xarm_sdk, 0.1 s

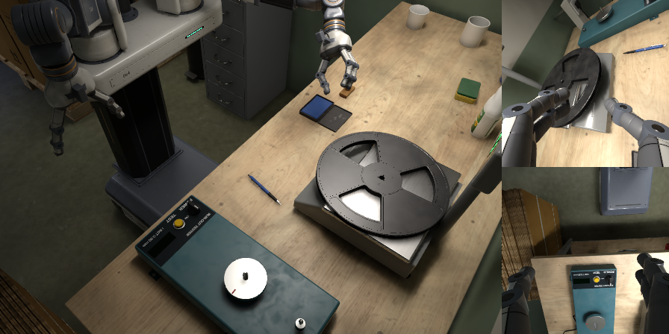R 382 -417 311, 0 0 -100, 0 100 0, 126, tips 0 -75 146, 12 74 147, -12 74 147. L 674 144 224, 56 -67 -50, -75 -14 -64, 44, tips 0 34 146, 12 -27 147, -12 -27 147. Camera 1014 -648 897, -40 49 -78, 78 63 0
right.set_servo_cartesian([381.7, -417.3, 311.2, 180.0, -0.1, 180.0])
right.set_gripper_position(850)
right.move_thumb(0.0, -74.9, 145.6)
right.move_index(11.5, 73.6, 146.8)
right.move_middle(-11.5, 73.6, 146.8)
left.set_servo_cartesian([673.7, 143.6, 223.7, -127.7, -35.5, -116.0])
left.set_gripper_position(297)
left.move_thumb(0.0, 33.6, 146.1)
left.move_index(11.5, -27.5, 147.0)
left.move_middle(-11.5, -27.5, 147.0)

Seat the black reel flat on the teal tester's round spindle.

right.set_servo_cartesian([381.7, -417.3, 311.2, 180.0, 0.0, 180.0])
left.set_servo_cartesian([686.0, 144.8, 193.0, -120.5, -27.3, -119.7])
left.set_gripper_position(245)
left.move_thumb(0.0, 28.6, 146.1)
left.move_index(11.5, -26.5, 147.0)
left.move_middle(-11.5, -26.5, 147.0)
